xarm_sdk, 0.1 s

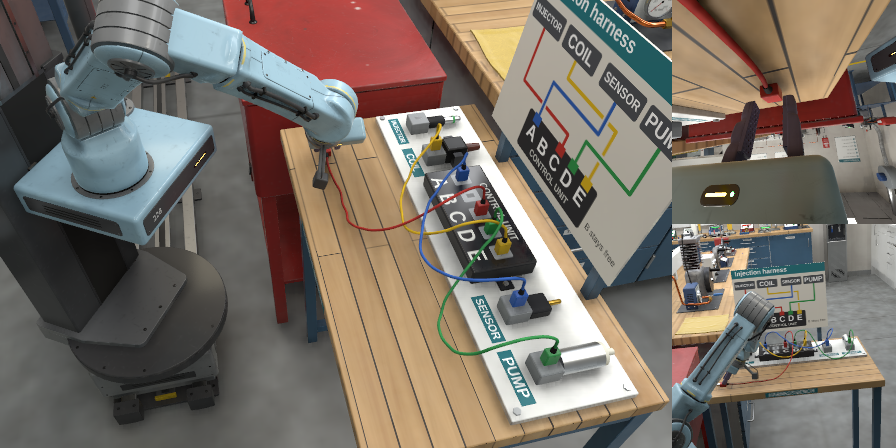R 474 128 29, -28 48 -83, -86 -50 0, 29. Base. Camera 785 -687 744, -22 64 -73, 95 33 1
arm.set_servo_cartesian([474.4, 127.9, 29.5, -179.9, 33.8, -59.8])
arm.set_gripper_position(342)
base.move(0.0, 0.0, 0.0)

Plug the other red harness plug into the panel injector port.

arm.set_servo_cartesian([472.7, 132.7, 18.5, -179.9, 33.8, -60.0])
